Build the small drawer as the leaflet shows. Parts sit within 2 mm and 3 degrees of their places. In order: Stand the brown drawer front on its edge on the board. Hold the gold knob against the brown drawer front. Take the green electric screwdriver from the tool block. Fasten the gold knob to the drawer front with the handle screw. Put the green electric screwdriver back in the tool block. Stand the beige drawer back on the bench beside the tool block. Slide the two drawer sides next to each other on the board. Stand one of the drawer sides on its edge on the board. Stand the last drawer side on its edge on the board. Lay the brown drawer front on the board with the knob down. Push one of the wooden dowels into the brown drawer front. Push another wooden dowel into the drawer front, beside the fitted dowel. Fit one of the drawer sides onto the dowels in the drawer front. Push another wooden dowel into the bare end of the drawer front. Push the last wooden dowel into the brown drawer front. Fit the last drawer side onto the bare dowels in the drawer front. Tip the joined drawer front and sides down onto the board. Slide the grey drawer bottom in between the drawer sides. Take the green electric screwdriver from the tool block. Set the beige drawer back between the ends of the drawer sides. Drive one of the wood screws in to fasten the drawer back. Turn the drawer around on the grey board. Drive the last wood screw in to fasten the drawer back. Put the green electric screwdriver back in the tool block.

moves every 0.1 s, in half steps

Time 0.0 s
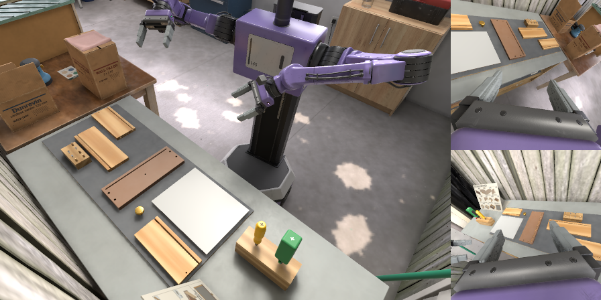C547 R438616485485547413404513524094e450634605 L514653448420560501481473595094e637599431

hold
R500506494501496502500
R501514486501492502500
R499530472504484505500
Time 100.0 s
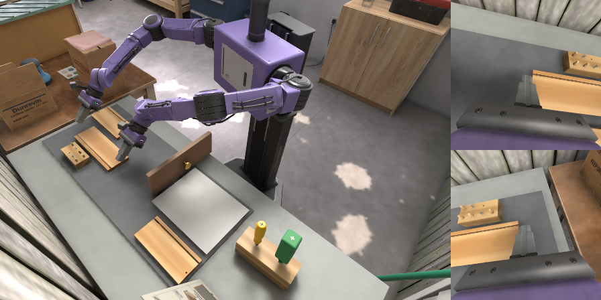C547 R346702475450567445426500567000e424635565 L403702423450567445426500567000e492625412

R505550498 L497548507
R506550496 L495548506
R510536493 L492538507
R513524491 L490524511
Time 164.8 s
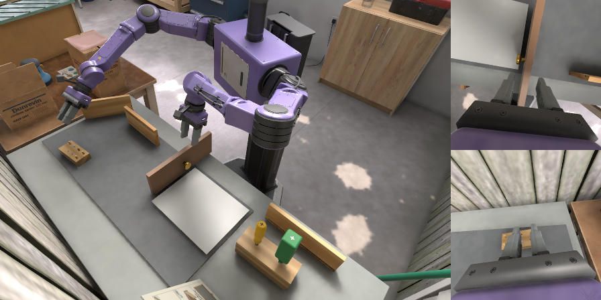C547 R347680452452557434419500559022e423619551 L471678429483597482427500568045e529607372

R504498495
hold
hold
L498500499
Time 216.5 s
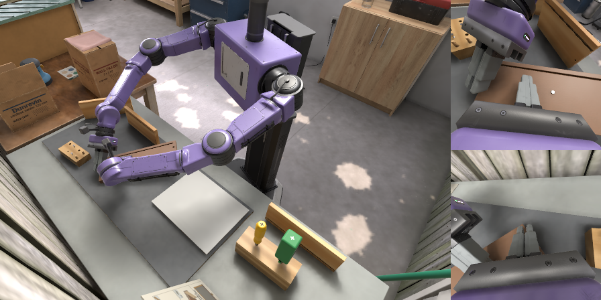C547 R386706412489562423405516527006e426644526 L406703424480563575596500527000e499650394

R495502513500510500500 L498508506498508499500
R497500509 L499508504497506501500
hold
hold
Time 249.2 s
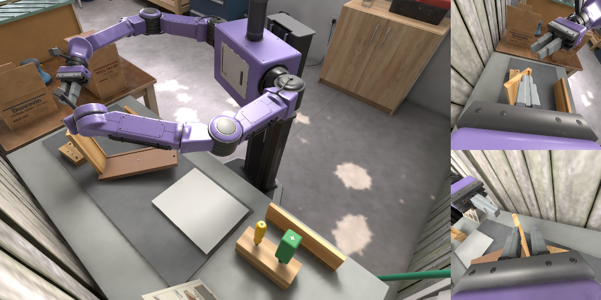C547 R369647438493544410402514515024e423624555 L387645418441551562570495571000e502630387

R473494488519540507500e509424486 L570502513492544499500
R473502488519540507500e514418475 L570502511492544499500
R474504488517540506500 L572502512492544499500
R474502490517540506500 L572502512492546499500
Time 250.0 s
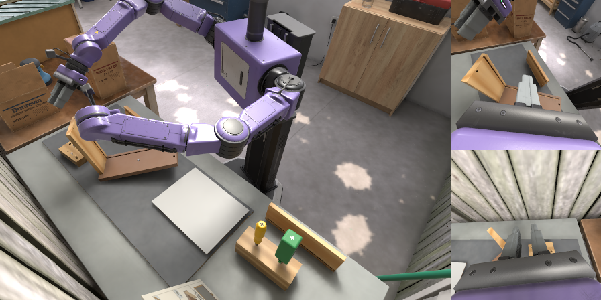C547 R361647435455557431416501555024e430597541 L411646421477558578596500528000e506627383

R496500500502506501500 L557562508494536498500
L548592507494530498500
L543612505494526498500
L540622502494526500500
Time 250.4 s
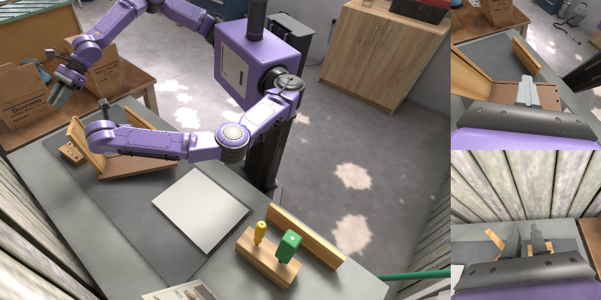C547 R360647435453557432418500557024e431595540 L421663423495562579600500506000e507632381

L540622502496526500500
L537618503496524500500
L535610504496520499500
L528588504496516499500
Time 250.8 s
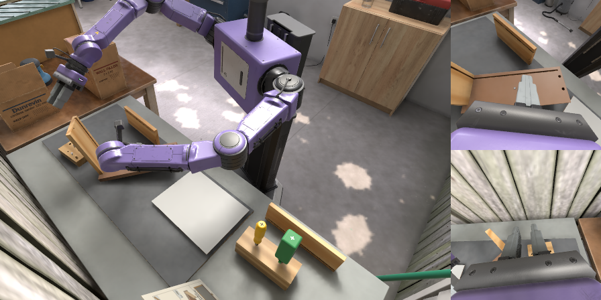C547 R360647435453557432418500557024e431595540 L427685423507564577600500491000e507639382

L521562501496512499500
L511532500
hold
L502502501
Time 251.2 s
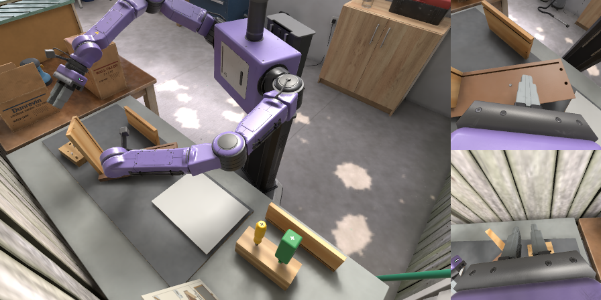C547 R360647435453557432418500557024e431595540 L429691423510564576599500487000e507642383

hold
L500500500
B499500500
B492500500
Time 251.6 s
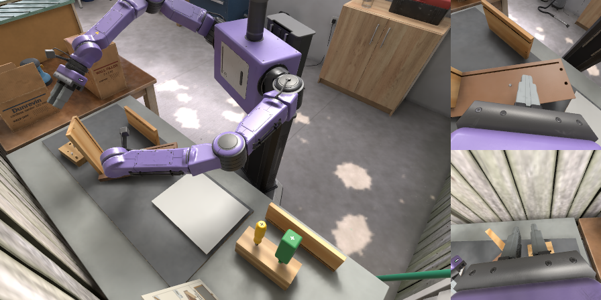C547 R360647435453557433418500557024e431595540 L430691423510565576599500487000e507642383

B482500500
B477500500
B484500501
hold
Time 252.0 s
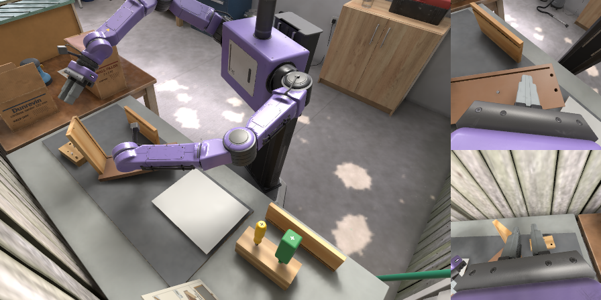C547 R368646440453557432418500557024e437595544 L437690428510565575599500487000e513642387

hold
hold
hold
hold
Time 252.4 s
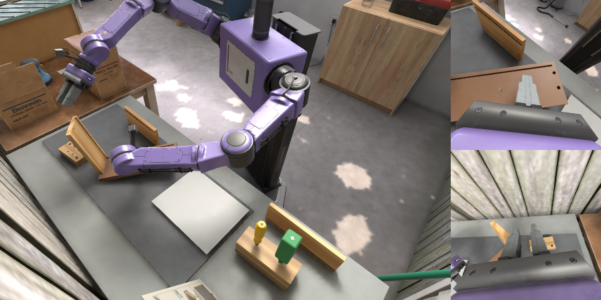C547 R366648438454557432418500557024e437595543 L436691427510564576599499487000e513642387

hold
hold
hold
hold
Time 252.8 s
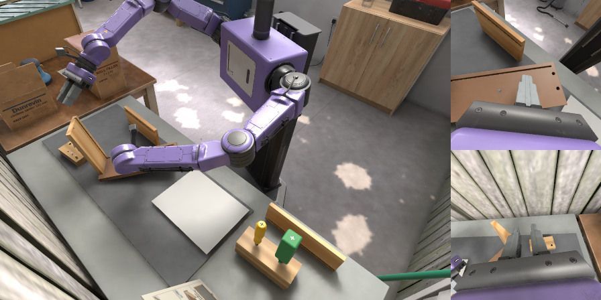C547 R366648438453557433418500557024e437595543 L436691427510565576599499487000e513642387

hold
R489498494
R470500484
R443502468
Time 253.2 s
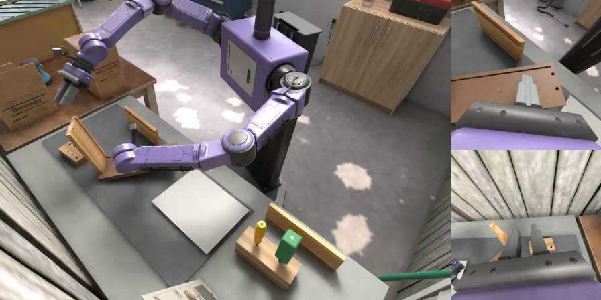C547 R363647437453557433418500557024e436597542 L436691427510565576599500487000e513642387

R429502461
R440512467
R466524481
R500550500
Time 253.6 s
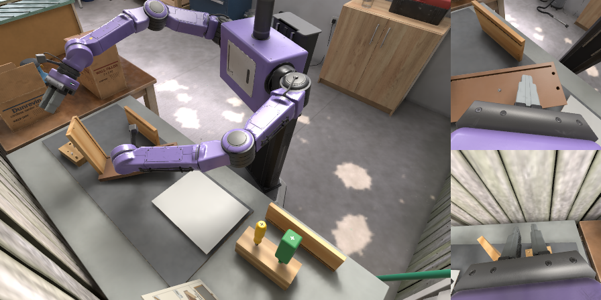C547 R354650431454558433418500557024e433609533 L436691427510565576599500487000e513642387

R522574515
R533598521
R533610521
R534618517e504494489
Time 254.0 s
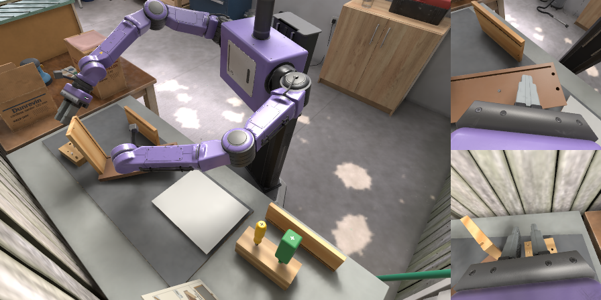C547 R359668435453557432418500557024e432610536 L436691427510565576599500487000e513642387

R534620517e513484460
R534614517e524476434
R530604517e528486425
R524580515
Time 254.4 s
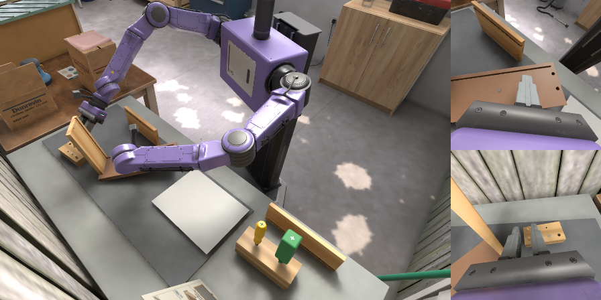C547 R366689438454557432418501557024e436607526 L436691427510565576599500487000e513642387

R515556512
R506530507
hold
hold
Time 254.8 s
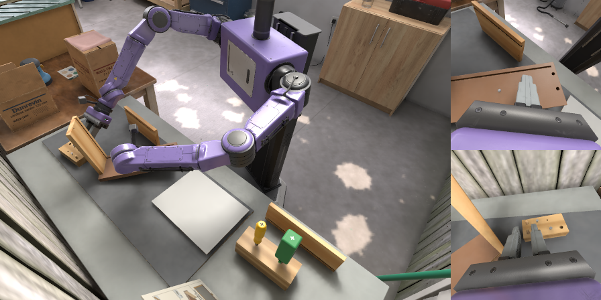C547 R367694439453557432418500557024e437608521 L436691427510565576599500487000e513642387

hold
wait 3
R503498499
hold
hold
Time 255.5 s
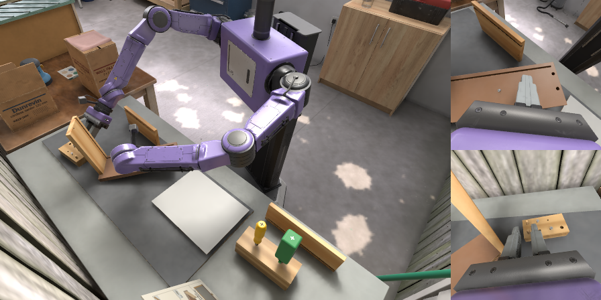C547 R367694439453557432418500557024e437608521 L436691427510565576599500487000e513642387

hold
L500506500
L502514501
L502524501
L502530501
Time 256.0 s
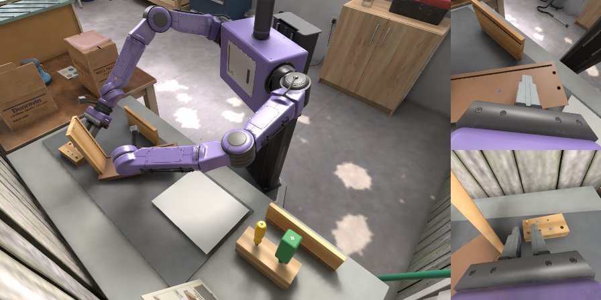C547 R367694439453557432418500557024e437608521 L436693427510565576599500487000e513643387

L503532499
L504528500
L506524500
L508518501
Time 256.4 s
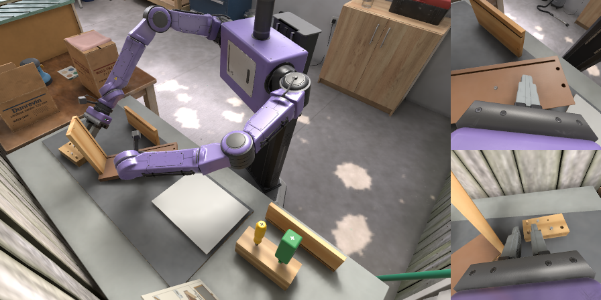C547 R367694438453557432418500557024e437608521 L437698427510564576599499487000e513645388

L510518502499498502500
L510518502
L510518502
L511516500
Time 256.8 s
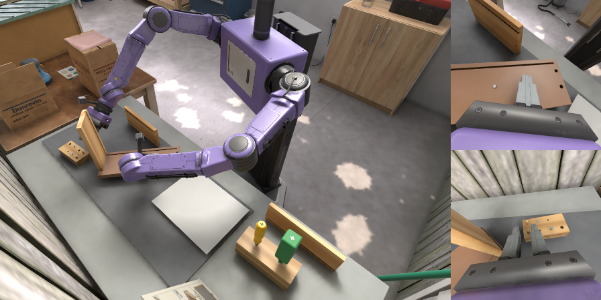C547 R367694438453557432418500557024e437608521 L439701427509565576599500488000e516647386

L510516502
L508518501
L506520500
R498502499 L504516500
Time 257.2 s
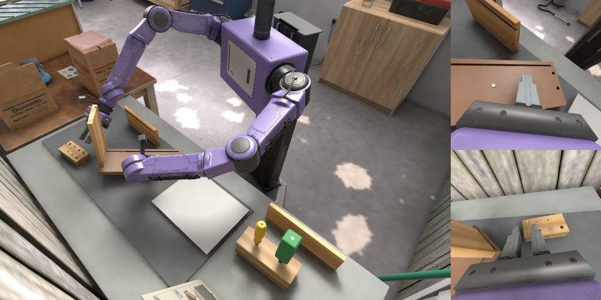C547 R367694439453557432418500557024e437608521 L440703428509564576599501488000e517648386

hold
hold
hold
L500510500
hold
hold
L500512500
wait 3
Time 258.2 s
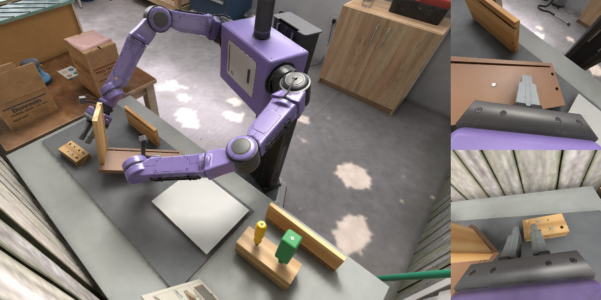C547 R367694439453557432418500557024e437608521 L440704428508564576599501488000e517648385

R495506496
R491512490
R485522484502500501500
R481530478
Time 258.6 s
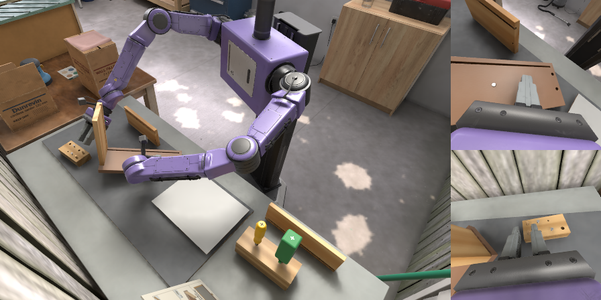C547 R367695438453557432418500557024e437611521 L440704428508564576599501488000e517648385

R481534476
R482534480
R486530486
R488526491
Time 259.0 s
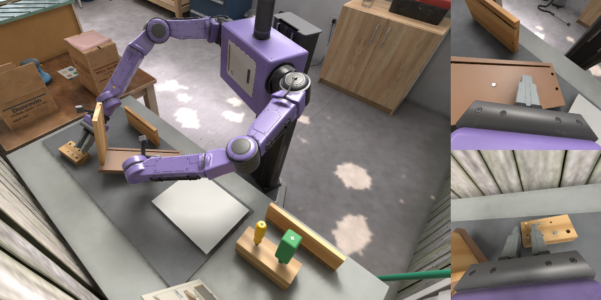C547 R363701434453558433418500557024e435621521 L440704428508564576599501488000e517648385

R492520493
R493514495
hold
hold
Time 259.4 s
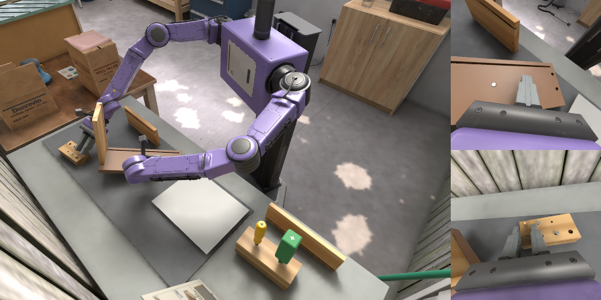C547 R363704433453557433418500557024e434625521 L440704428508564576599501488000e517648385

R498502499
R498502499500500500476
hold
hold
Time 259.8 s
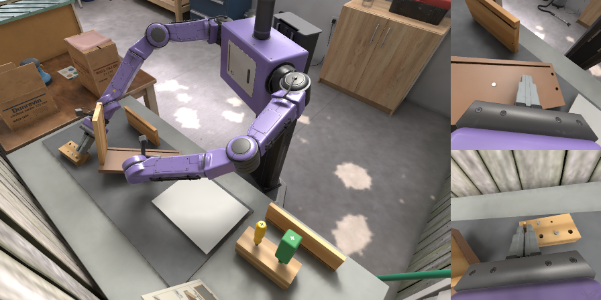C547 R362704433453557433418500557006e434625521 L440704428508564576599501488000e517648385

hold
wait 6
R496504499
hold
L501512498499500497500
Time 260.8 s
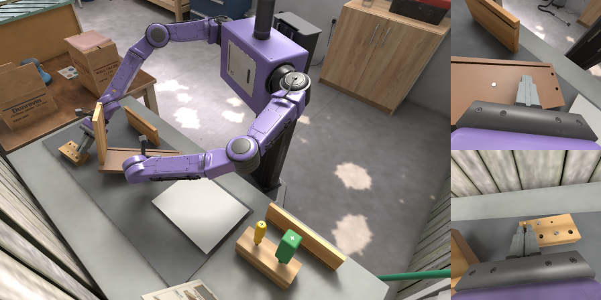C547 R362704433453557433418499557006e434626522 L440704428508564576599501488000e517648385

hold
hold
hold
R498500499
R499492497
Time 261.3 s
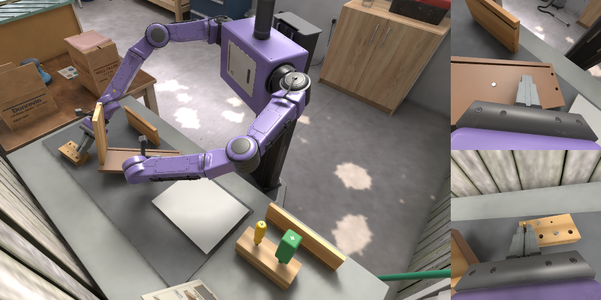C547 R362704433453557433418500557006e434626522 L440704428509564577599501488000e517648386

R500476500
R502460501
R508440507500498500500
R518426515500494500500
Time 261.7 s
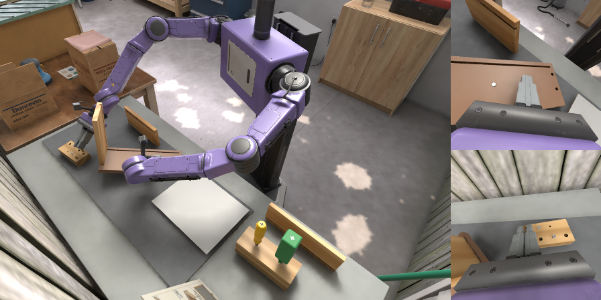C547 R363697433453557433418500557006e434619523 L440704428509563577599501488000e517648386

R530410528501492503500
R539402540501490503500
R545396546501490503500
R548396548501488503500
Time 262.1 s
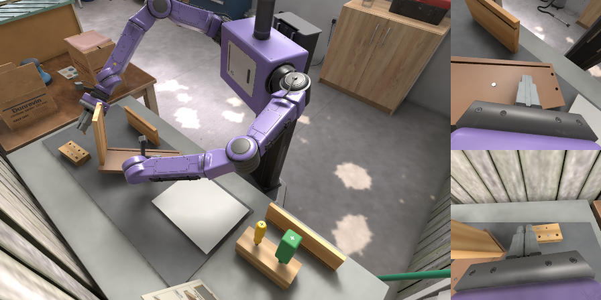C547 R370677441456556430415498552006e437600531 L440704428509563577599501488000e517648386

R553400547501486503500
R557406547501486503500e496486648
R567422548500484504500e503494640
R580442549500482506500e516490617
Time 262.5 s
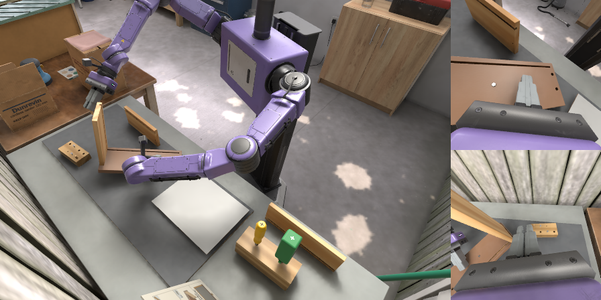C547 R380661450461556427410495544006e438593553 L440704428509564577599501488000e517648386

R601470539500478506500
R615492528500478504500
R626502512500478504500
R629504503502478507500
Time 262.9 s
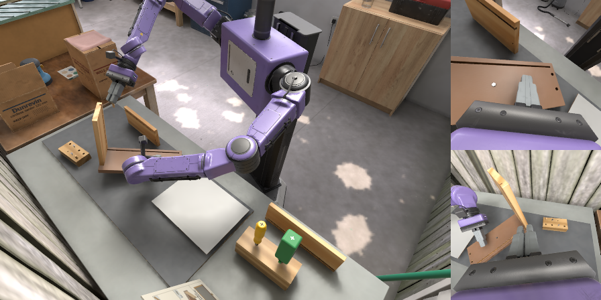C547 R401658455469554422406491532006e441594570 L440704428509564577599501488000e517648386

R629502490502480507500
R627504479500480506500
R621514468500482504500
R612528463500484504500
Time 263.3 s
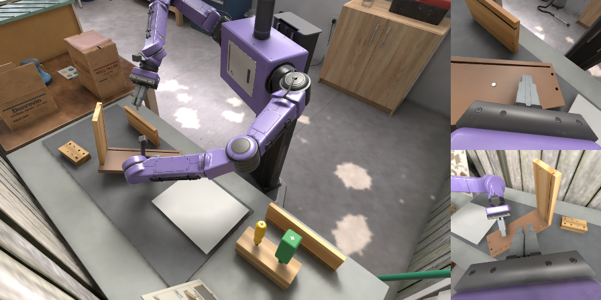C547 R425659452476554419403487520006e440600575 L440704428509564577599501488000e517648386

R600550460501486503500
R590570459499488502500
R583584460499490502500
R581590460499490504500
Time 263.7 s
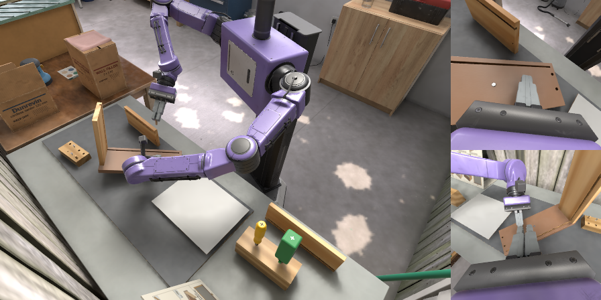C547 R441672445480554418402485514006e434609567 L440704428509564577599501488000e517648386

R582592462499490504500
R582592462499490502500
R578588463499490502500
R571582464501490503500
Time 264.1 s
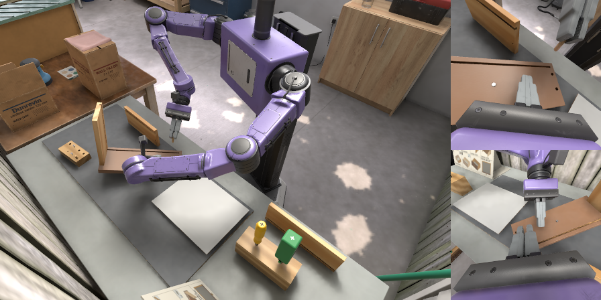C547 R456688438485553417402483508006e429623553 L440704428509564577599501488000e517648386

R557564472501492503500
R539546480
R521524491
hold
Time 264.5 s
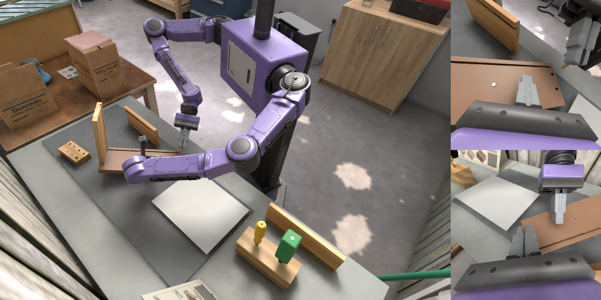C547 R463696435486553416402482505006e429631544 L440704428509564577599501488000e517648386

hold
hold
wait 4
R497502490
R497504480
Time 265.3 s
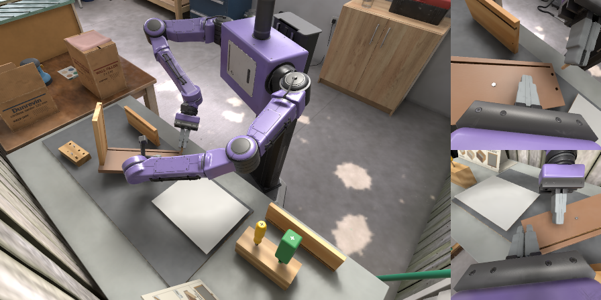C547 R463696434486553416402482505006e429631543 L440704428509564577599501488000e517648386

R497508463497498501500
R497512452
R495516451
R496518460
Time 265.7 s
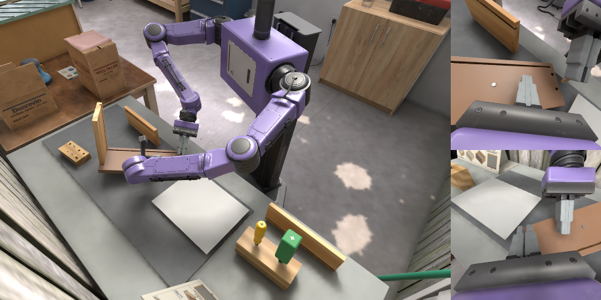C547 R463698427487552416402482504006e430633537 L440704428509564577599501488000e517648386

R495520475
R494524487
R495524496
R494522498
